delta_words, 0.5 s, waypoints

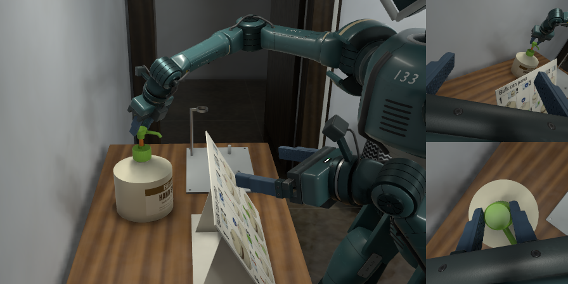R -192 574 1251, -39 86 33, 63 -2 78, 35. L 86 384 698, -77 19 61, 63 2 78, 110. Base. Camera 821, 0 44 90, 100 -1 0

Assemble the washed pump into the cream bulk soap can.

R down 6 tipaway 0 open 18 L right 0
